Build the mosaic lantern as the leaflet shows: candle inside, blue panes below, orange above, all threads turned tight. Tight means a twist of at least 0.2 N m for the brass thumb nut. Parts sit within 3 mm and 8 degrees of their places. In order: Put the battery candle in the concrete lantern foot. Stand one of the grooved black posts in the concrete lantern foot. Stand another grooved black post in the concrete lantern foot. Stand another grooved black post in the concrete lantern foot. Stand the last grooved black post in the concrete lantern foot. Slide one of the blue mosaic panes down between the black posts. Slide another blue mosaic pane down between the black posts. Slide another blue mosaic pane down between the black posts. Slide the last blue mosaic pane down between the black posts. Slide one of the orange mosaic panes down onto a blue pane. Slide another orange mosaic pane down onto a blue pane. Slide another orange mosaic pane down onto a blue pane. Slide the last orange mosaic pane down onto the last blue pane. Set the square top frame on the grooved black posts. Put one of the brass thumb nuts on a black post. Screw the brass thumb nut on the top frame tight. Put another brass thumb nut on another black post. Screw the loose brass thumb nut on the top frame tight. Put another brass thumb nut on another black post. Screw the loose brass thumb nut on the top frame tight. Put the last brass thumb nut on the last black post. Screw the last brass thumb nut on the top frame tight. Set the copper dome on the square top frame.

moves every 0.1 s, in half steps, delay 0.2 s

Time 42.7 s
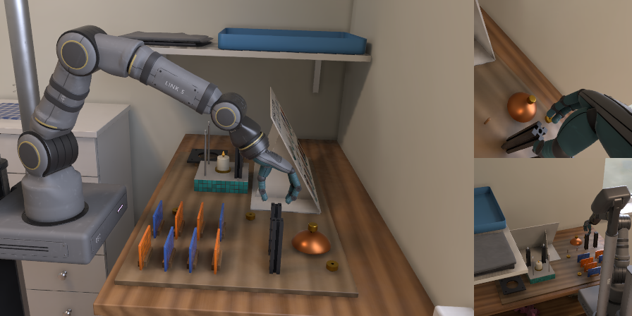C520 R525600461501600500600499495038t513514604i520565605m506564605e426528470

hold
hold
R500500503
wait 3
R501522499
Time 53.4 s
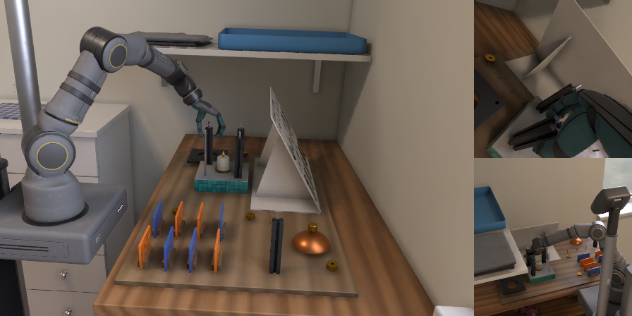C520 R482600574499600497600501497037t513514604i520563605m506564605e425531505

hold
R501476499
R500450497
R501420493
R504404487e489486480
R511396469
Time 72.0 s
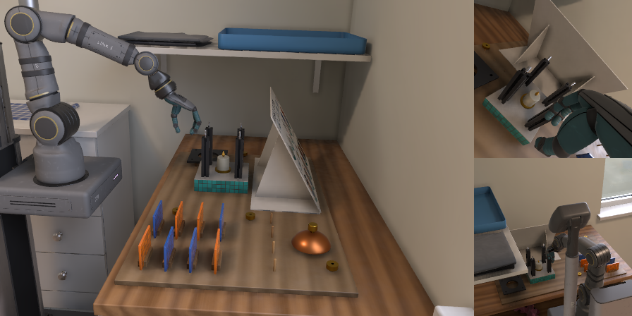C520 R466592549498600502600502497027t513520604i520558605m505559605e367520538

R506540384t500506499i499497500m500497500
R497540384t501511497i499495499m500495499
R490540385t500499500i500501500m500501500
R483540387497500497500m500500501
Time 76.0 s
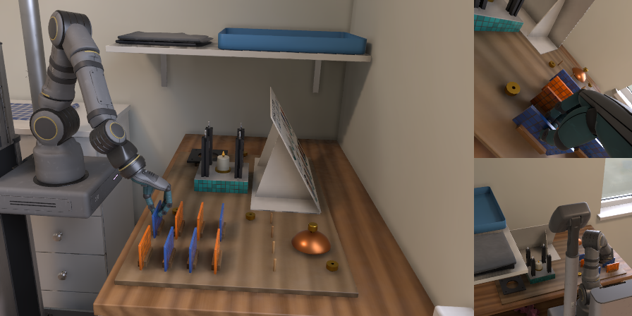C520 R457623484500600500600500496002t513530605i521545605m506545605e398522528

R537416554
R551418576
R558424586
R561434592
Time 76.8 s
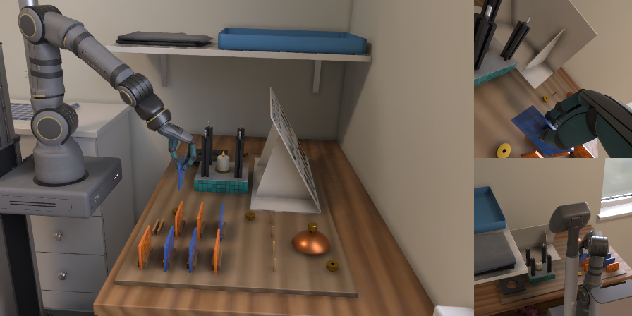C520 R471599506500600499600500496002t513530605i521544605m506545605e379519531

R565450599
R568450599
R565452599
R565452599
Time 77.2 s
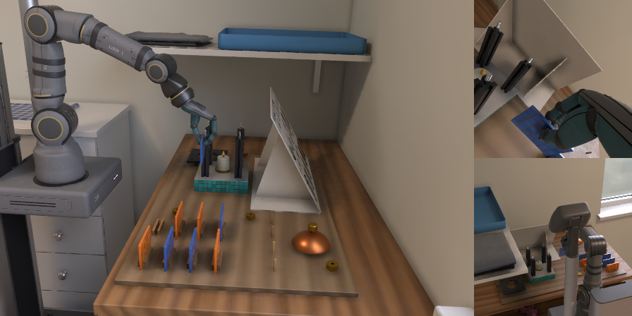C520 R483588524500600499600500496002t513530605i521544605m506545605e383519534

R565454599
R567458600
R565466599
R555484583
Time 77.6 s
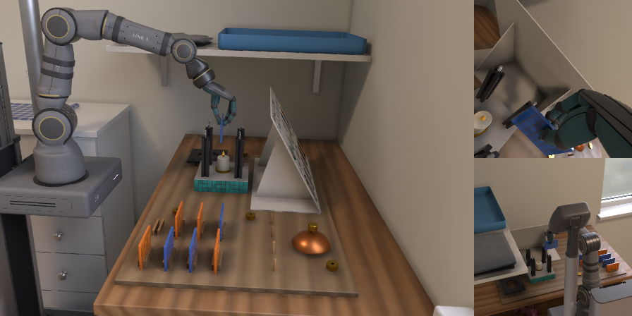C520 R495579543499600500600501496002t513530605i521544605m506545606e392520537

R541500561
R523506531
R508502511
hold
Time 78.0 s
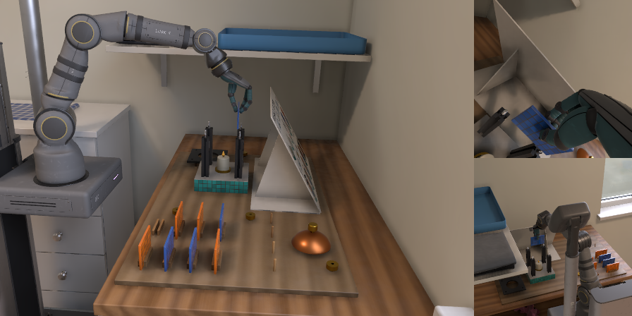C520 R506576559499600500600501496002t513530605i521544605m506545606e403524542

hold
hold
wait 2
R500498494
hold
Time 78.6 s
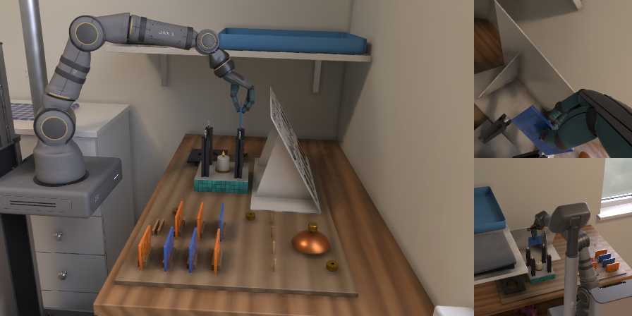C520 R507576561500600500600500496002t513530605i521544605m506545606e404525543

hold
hold
R500516500497504500500
R501532501494506500500
R501538501t502506498
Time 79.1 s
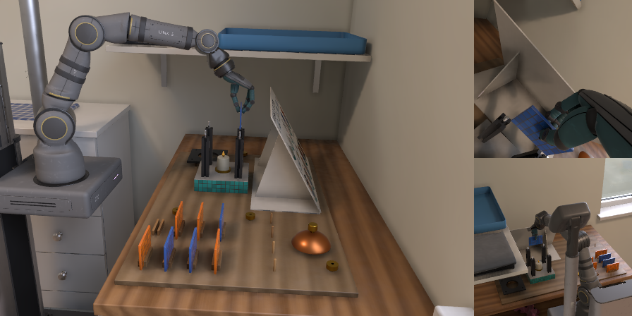C520 R507576561500600500600500496002t513530605i521544605m506545606e404524543

R501532499497502500500
R500524497
R501516499
R500508500
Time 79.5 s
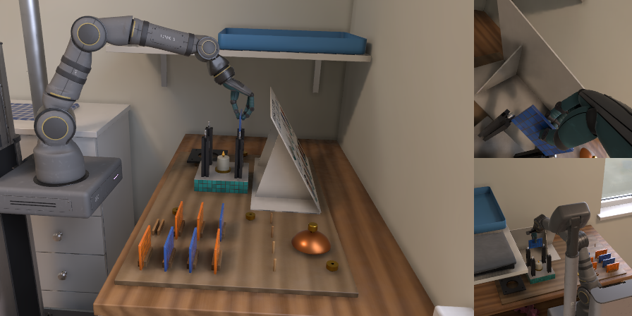C520 R507582561500600497600500493002t514531604i521545605m506545606e405525544

hold
hold
hold
hold
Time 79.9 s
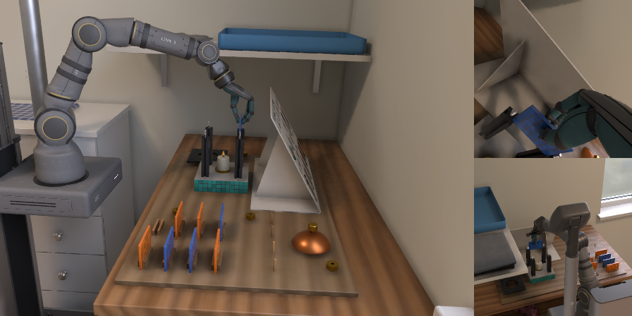C520 R507584561500600497600500493002t514531604i521545606m506545606e405525544

R500522497
R500546497
R501570499
R500578500
R500582500501498499500
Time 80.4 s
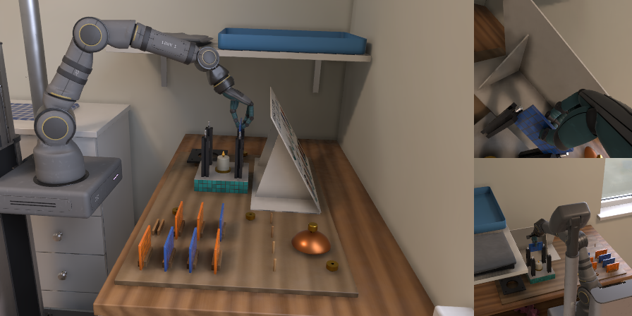C520 R507590561500600497600500493002t514531604i521545606m506545606e406525544

R499582499
R500572497
R500560497
R499542499
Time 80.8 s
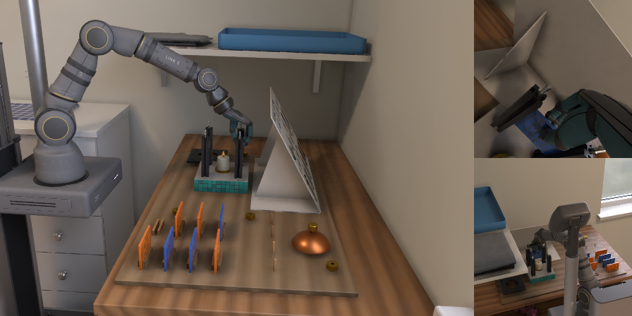C520 R507605561500600498600500494002t514531604i521545606m506545606e409527546

R500528500
R500514500
hold
hold
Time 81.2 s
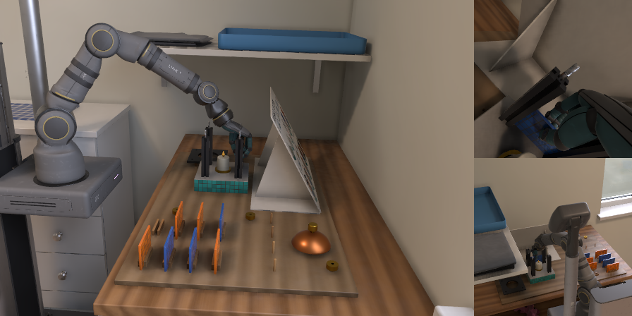C520 R507613561500600498600499494002t514531604i521545606m506545606e412529548

hold
hold
Rt500506499
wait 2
Rt500503499i499499500m500499500
Rt500500499i500499500m500499500
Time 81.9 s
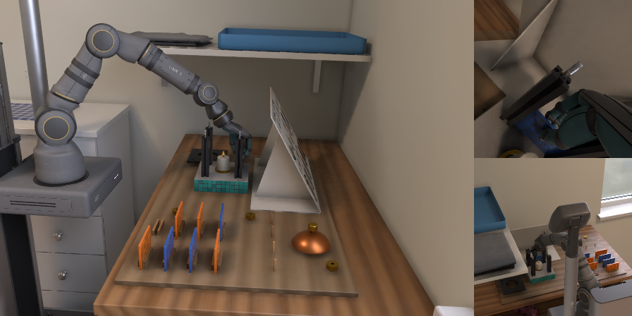C520 R507613561500600498600499494002t513531605i521545606m506545606e412530548

R500498500t500499500i500501500m500501500
Rt500498500i500502500m500502500
Rt501498500i500503500m500503500
Rt501497500i500503500m500503500
Rt500495500i500507500m500507500
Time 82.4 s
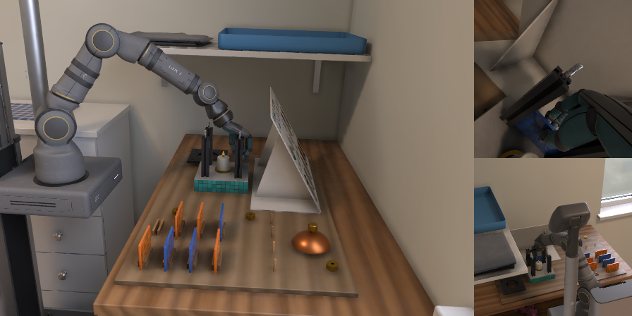C520 R507613561500600498600499494005t513529605i521546606m506547606e412530548

Rt499497500
Ri499505500
hold
hold
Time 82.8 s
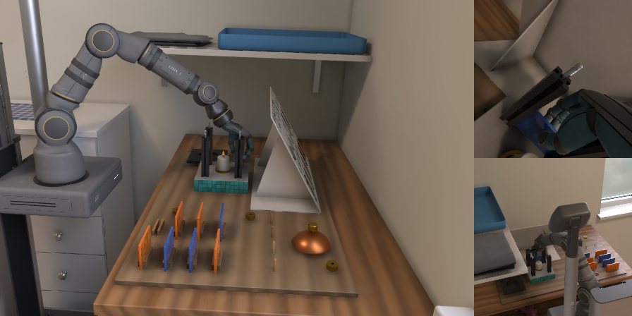C520 R507613561500600498600499494016t513525605i521552606m506553606e412530548

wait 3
R500478497
R500452497
R500420497
R500402494501500501500
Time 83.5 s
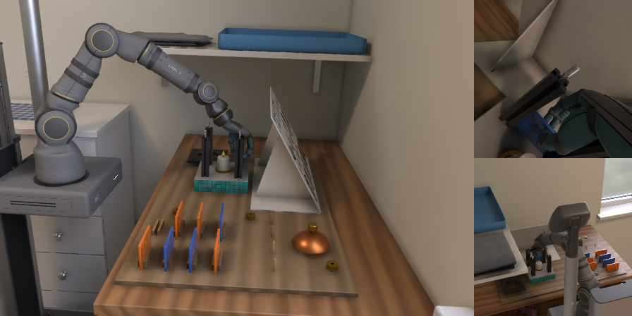C520 R507611561500600498600500494017t513525605i520554606m506554606e412529548

R497390483
R496388467t500498500i500502500m499502500
R491408441t500497500i500503500m499503500
R489438415500498500500
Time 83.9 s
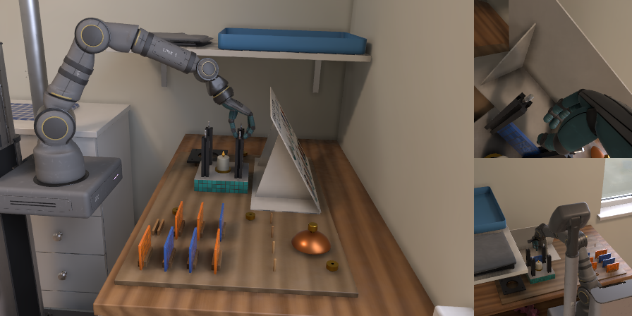C520 R506593559500600498600500494017t513525605i520554606m506554606e407526544

R486484395
R484522391
R484548391501500501500
R484554391
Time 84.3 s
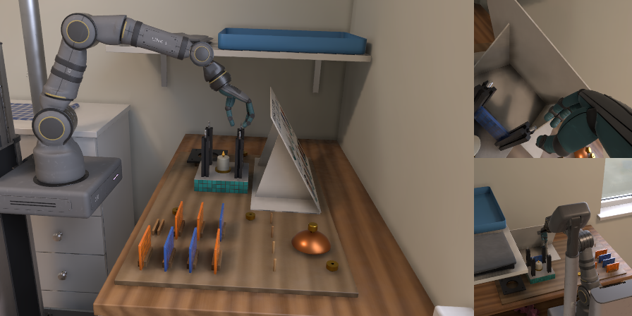C520 R504584544500600498600500495023t513522605i520557606m505557606e401523539

R484556391
R484556391
R486558393501500499500
R484558391
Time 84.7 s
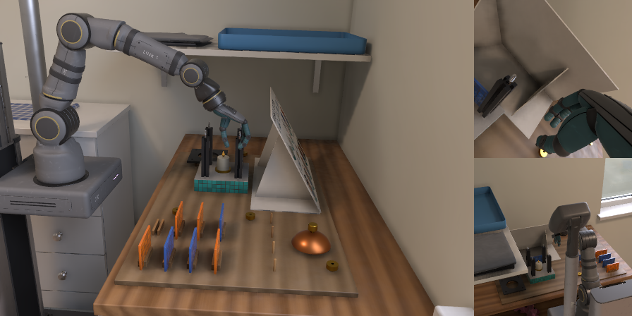C520 R501594524500600499600500495023t513522605i520557606m505557606e401523534

R486558393
R483558393
R484556394500498500500
R484554397
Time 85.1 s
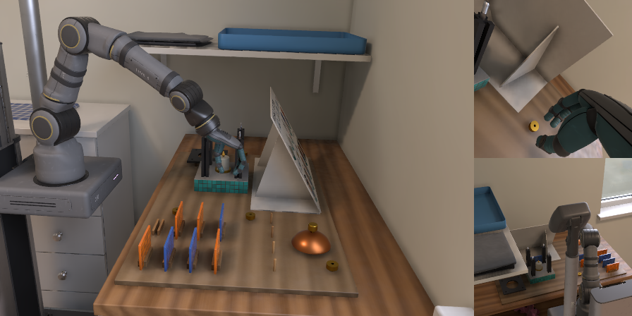C520 R499605503500600500600500495023t513522605i520557606m505557606e405525527

R487546414
R490534436
R496518465
hold
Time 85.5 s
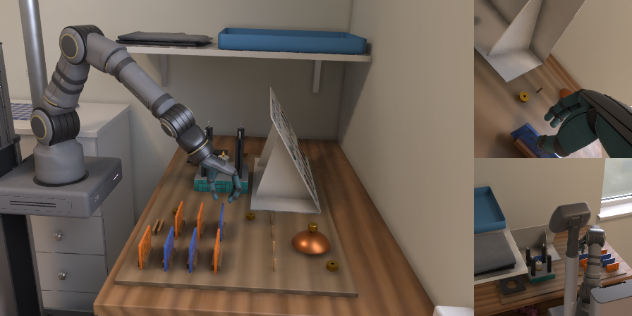C520 R496614486500600500600500496023t513522605i520557606m505557606e409529517

R500500497
hold
hold
R501516499
R503532497t500504500i500496500m500496500
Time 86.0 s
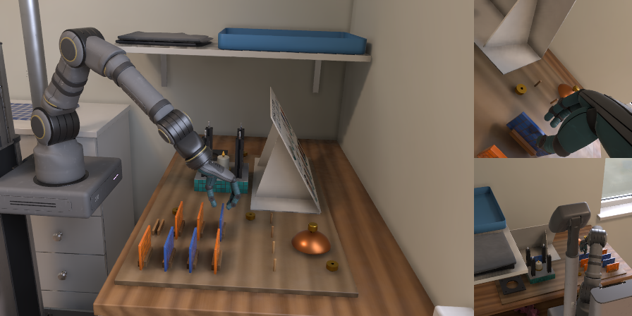C520 R495616483500600500600500496023t513522605i520557606m505557606e409531514

R503540497t500506500i500493500m500493500
R501534499t500506500m500493500
R500522500t500506500i500493499m500493499
Rt500505500i500493499m500493499
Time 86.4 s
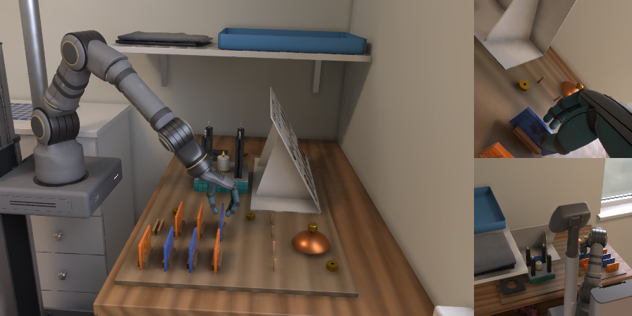C520 R496621482500600500600500496014t513526605i520552606m505552606e411532512

Rt500505500i500494500m500494500
Rt500505500i500495500m500495500
Rt500503499i500499500m500499499
Rt500505498i499499499m500498498
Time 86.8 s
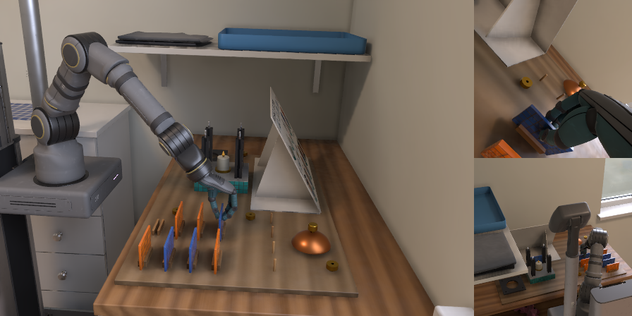C520 R496623482500600500600500496003t513530605i520546606m505545606e412533511

hold
Rm500498499
hold
hold
R500474500
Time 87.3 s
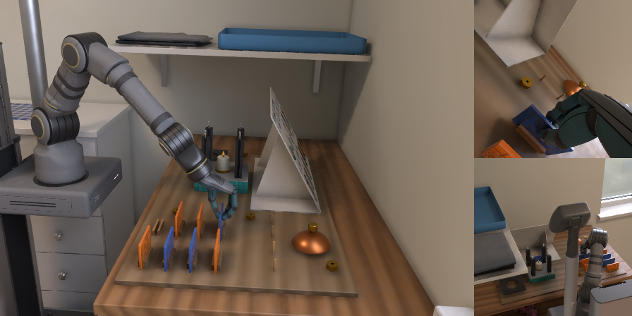C520 R496623482500600500600500496002t513531605i520546605m505545605e412533511

R500448503500498500500
R500416511500494500500
R500398525500488500500
R501392547500478500500
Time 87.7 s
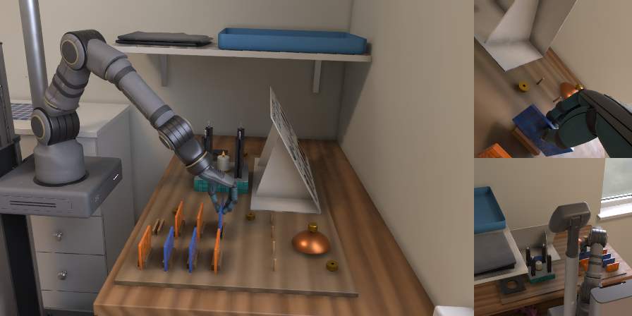C520 R496617483500600500600500497002t513531605i520546606m505545605e410532513

R499396566501468501500
R499408583501458501500
R499420595500452500500
R502430603500448500500
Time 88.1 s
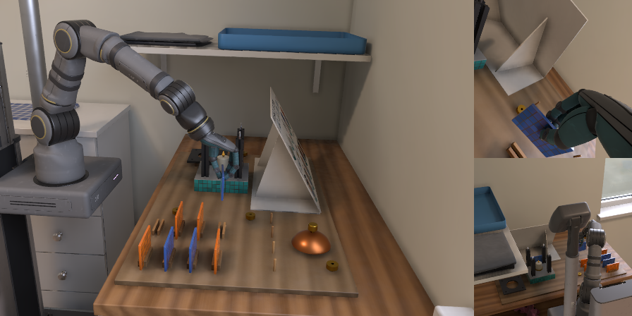C520 R496598492500600500599500512002t513531605i520546606m505545605e405527519

R500438607500446500500
R499448612501444501500
R500454616501442501500
R500460619501440501500
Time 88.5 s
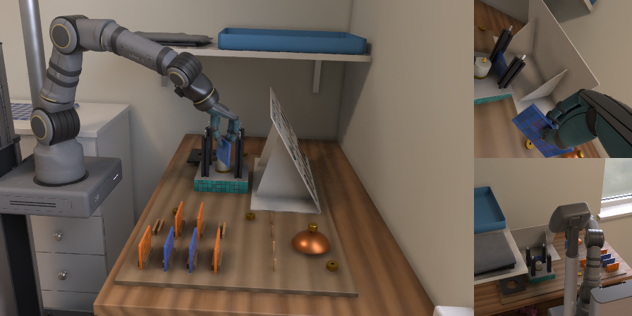C520 R495585511500600499590500544002t513531605i520546606m505545605e401524523

R500462619501440499500
R500466619501440499500
R499468620501440501500
R500472622501440501500
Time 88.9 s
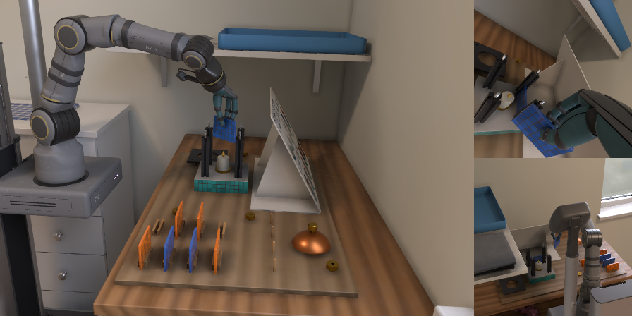C520 R495578534500600500566500575002t513531605i520546606m505545605e403524526

R500476622501440501500
R500484622501440499500
R499494617501442499500
R499512592501454499500
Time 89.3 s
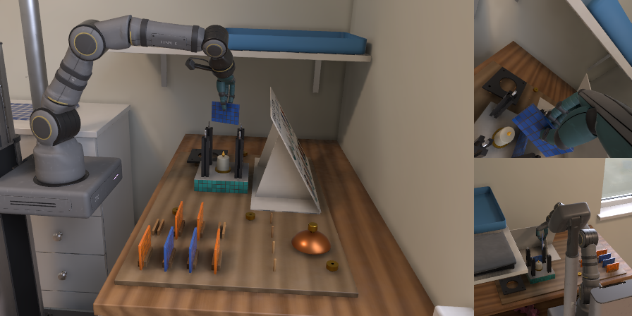C520 R495572557500600500532500595002t513531605i520546606m505545605e410528528

R499526561500470500500
R500522528501486501500
hold
hold
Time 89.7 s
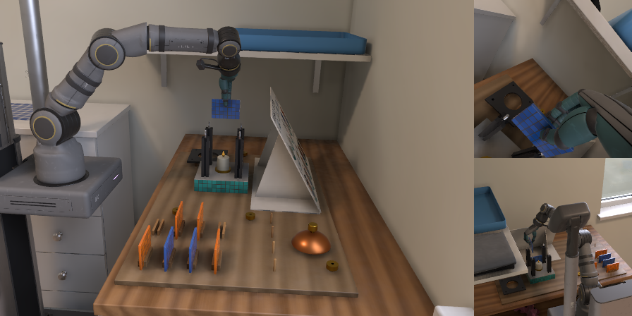C520 R494575573500600500506500600002t513531605i520546606m505545605e419533531

R500500497
hold
R500502497501498499500
R499514499504496499500
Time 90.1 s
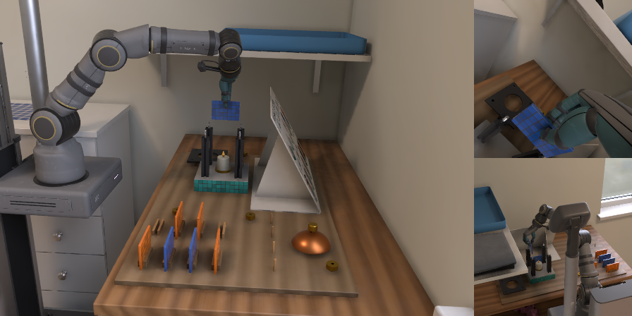C520 R494576574500600500505500600002t513531605i520546606m505545605e420534531

R499530499507494499500
R499536499507494499500
R499532499
R499524499
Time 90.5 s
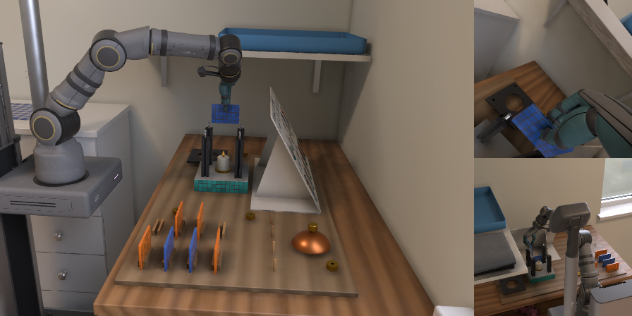C520 R494580574501600503502497600002t513531605i520546606m505545605e420534531

R500516500
R501510499
hold
hold
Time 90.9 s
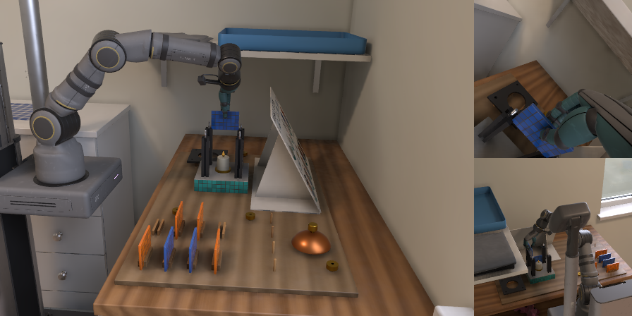C520 R494584574501600504501496600002t513531605i520546606m505545605e420534530

hold
R499520499
R499544499
R500568500
R501578499e511510500
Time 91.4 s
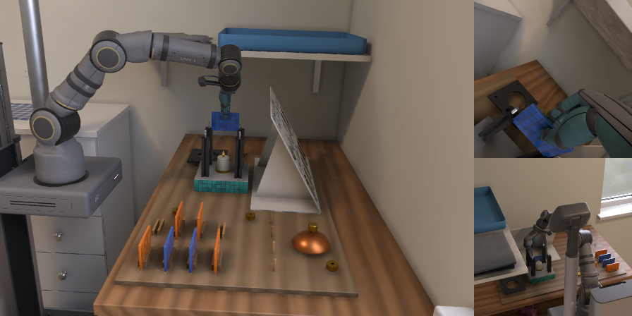C520 R494585574501600504501496600002t513531605i520546606m505545605e420535530

R501582499
R500582497
R499572499
R499560499
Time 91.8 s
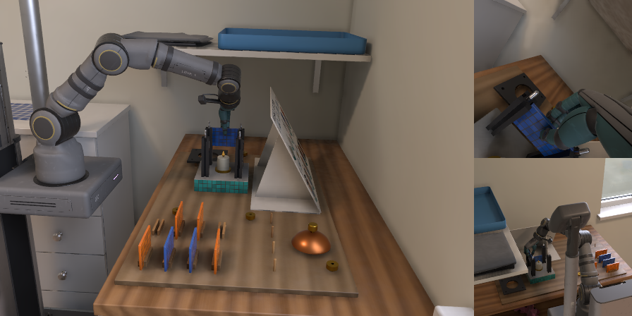C520 R495599574501600504501496600002t513531605i520546606m505545605e423536529

R500542500
R500528500
R500512497
hold
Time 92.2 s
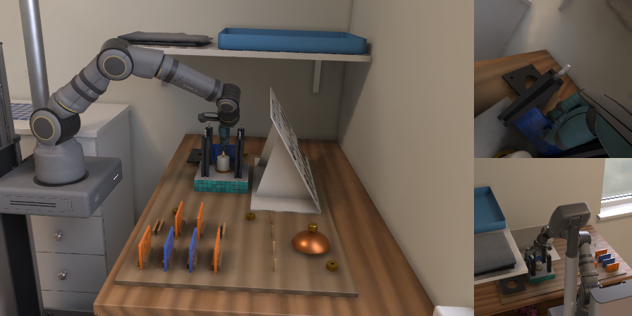C520 R494612574501600504501496600002t513531604i520546606m505546605e425539528

hold
R500500500
hold
hold
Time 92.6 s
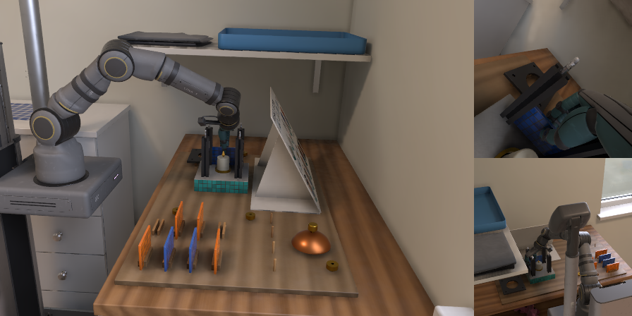C520 R494613573501600504501496600002t513531604i520546606m505546606e426540528

hold
Rt500501499m500499499
Rt501500500i500499500m500499500
Rt500499500i500501500m500501500
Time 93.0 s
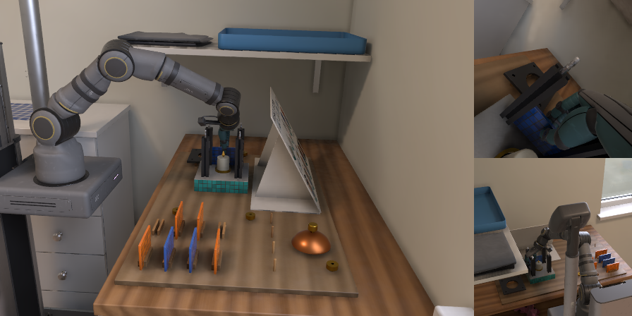C520 R494613574501600504501496600002t513531604i520546606m505546606e426540528

Rt500499500i500502500m500502500
R500498497t500498500i500503500m500503500
Rt500497500i500504500m500504500
Rt500495500i500506500m500507500
Rt500497500
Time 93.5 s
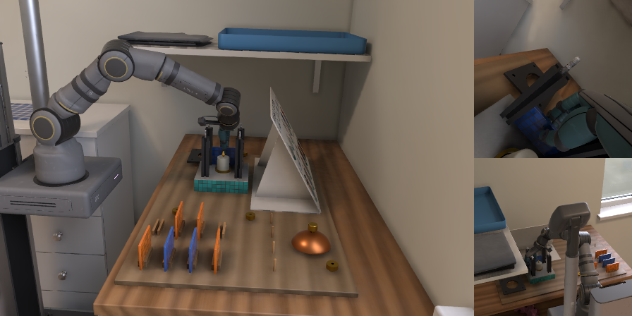C520 R494613574501600504501496600006t513529604i520548606m505547605e426540528

Rt500498500
Rm500501500
hold
hold
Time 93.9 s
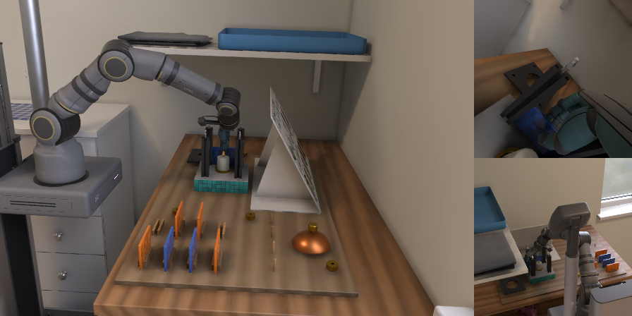C520 R495613573501600504501496600016t513526604i520553605m505554605e426540528

R500476500
R499452499
R499420496501502499500
R497404486500506500500
R493398462500514500500
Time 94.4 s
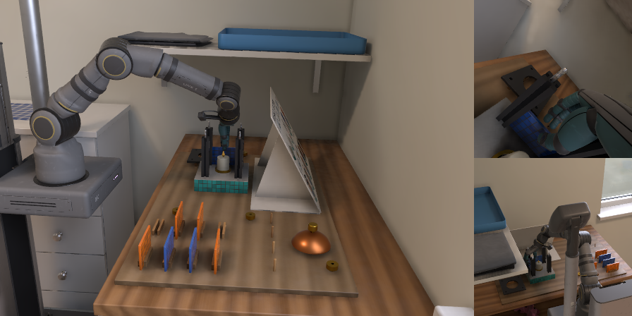C520 R494608573501600504501496600016t513525604i520554606m505554605e425539528

R487406436500522500500t500497500i500502500m500502500
R480434410500532500500i500503500m500503500
R476462394499540501500t500497500
R474492384499544501500
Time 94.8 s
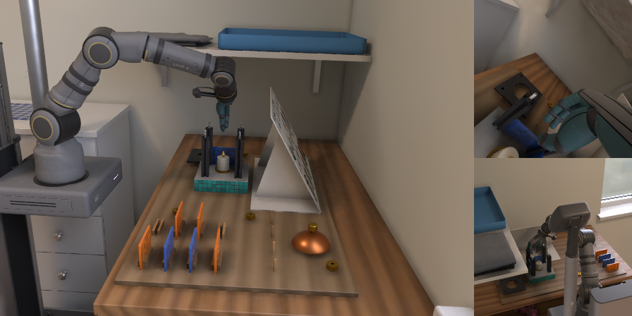C520 R493590566502600504511495599018t513524605i520554606m505555605e417532528

R474512381499544501500
R474526381499544501500
R476530383499544501500
R476532383499544501500
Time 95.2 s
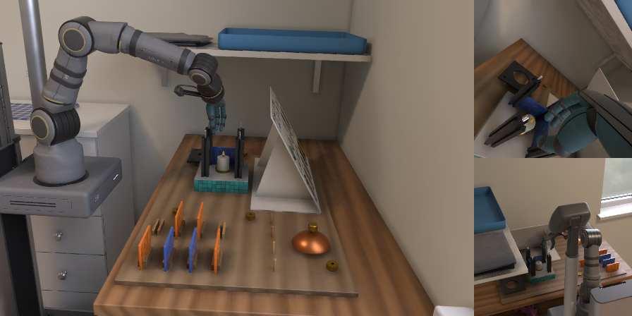C520 R488589544503600503538496592022t512522605i520556606m505557605e405526525

R474534384499542501500
R474534384499542501500
R476534385500544503500
R476534385500544503500
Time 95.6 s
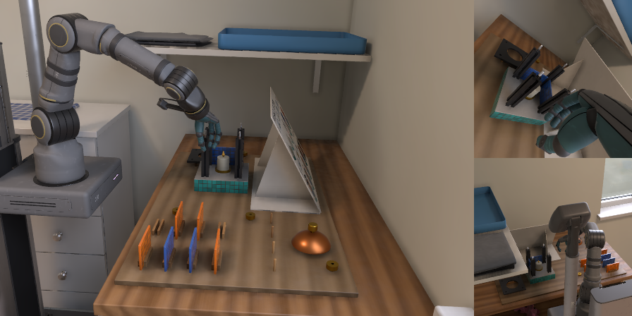C520 R483595522503600502563497578022t512522605i520556606m505557605e399523524

R476534385499544501500
R474534384499542501500
R474532384499542501500
R476532383499544501500
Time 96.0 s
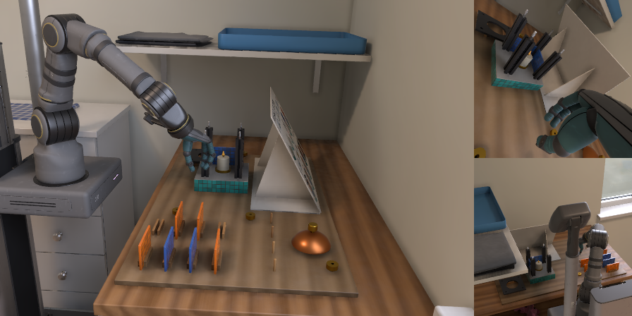C520 R479601501502600501582497557022t512522605i520556606m505557605e397524521

R477534384499544501500
R476534385499544501500
R476534385499544501500
R474532384499544501500
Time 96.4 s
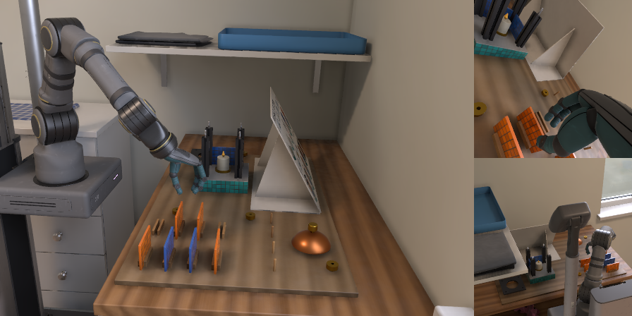C520 R474608479502600501595498532022t512522605i520556606m505557605e398525515

R476532388499542501500
R480526407499534501500
R486520432499526501500
R493512462
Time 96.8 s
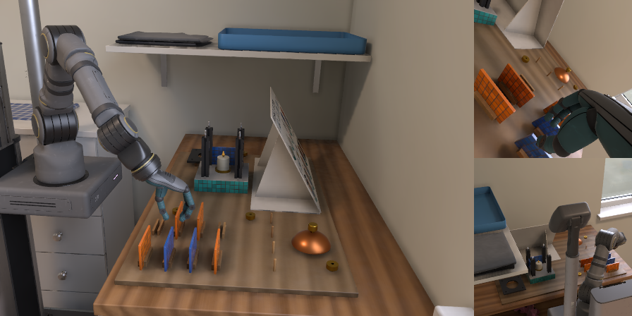C520 R470614458501600500600499505022t512522605i520556606m505557605e400529508

R497504486500506500500
hold
hold
hold
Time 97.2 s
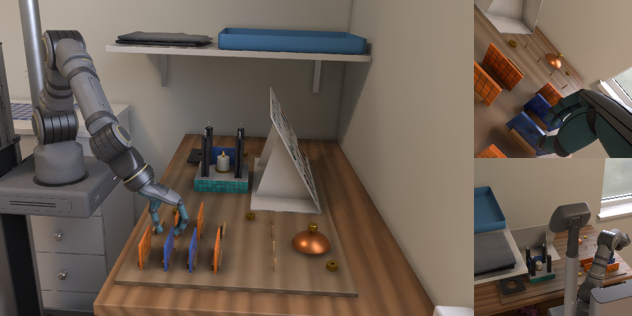C520 R468616451500600500600500496022t512522605i520556606m505557605e402532504

hold
hold
R503500500
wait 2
R501500501
hold
